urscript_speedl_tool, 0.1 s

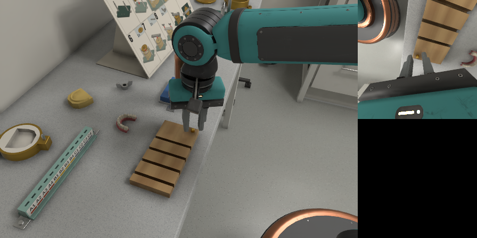R 46 476 467, 0 100 0, -99 0 -12, 23. Camera 522, 2 70 71, 100 -3 0

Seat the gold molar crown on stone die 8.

speedl(in_tool([0.001, 0.000, 0.035, 0.00, 0.00, 0.00]), a=5)
rq_move(201)
